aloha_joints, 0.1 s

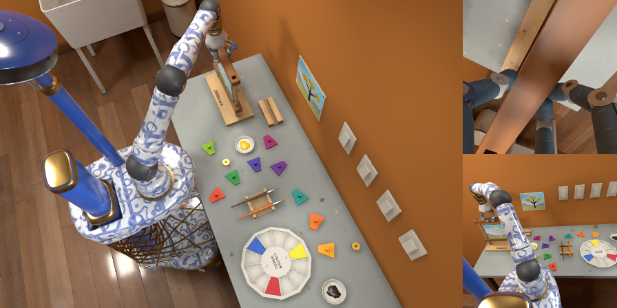R joints -24 38 29 63 -19 82 -129, 493 352 1103, 4 -1 -100, -100 1 -4, 26, tips 0 -34 147, 9 11 142, -8 12 142. Torso joints 555. Base. Camera 258 -636 2285, 9 42 -90, 93 -36 -8
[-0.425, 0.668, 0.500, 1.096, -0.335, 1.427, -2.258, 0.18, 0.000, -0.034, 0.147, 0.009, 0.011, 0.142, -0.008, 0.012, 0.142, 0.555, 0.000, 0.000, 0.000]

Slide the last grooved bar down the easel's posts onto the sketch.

[-0.423, 0.670, 0.499, 1.109, -0.337, 1.412, -2.256, 0.08, 0.000, -0.003, 0.133, 0.014, -0.008, 0.138, -0.013, -0.008, 0.138, 0.555, 0.000, 0.000, 0.000]
